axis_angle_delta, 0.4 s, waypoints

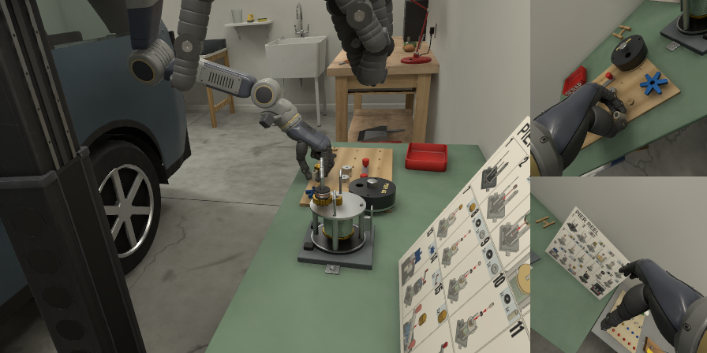R 369 -393 1248, 0 0 -100, 100 0 0, 96, tips 15 -12 123, 21 106 124, 4 106 125, -13 107 122, -28 104 102. L 407 245 875, 0 0 -100, -98 21 0, 10, tips 14 -33 124, 24 -57 125, 6 -58 125, -10 -43 56, -22 -41 51. Base. Camera 389 -649 1288, -11 90 -42, 99 8 -8

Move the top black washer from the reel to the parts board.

right position: 0.0 0.0 0.0
left position: -0.2 -0.7 5.0; rotation: -0.02 0.08 1.00 1.5; gripper: 3.5; thumb: 0.0 1.2 0.0; index: 0.0 -1.4 0.0; middle: 0.0 -1.4 0.0; ring: 0.0 0.1 0.4; little: 0.1 0.2 0.6
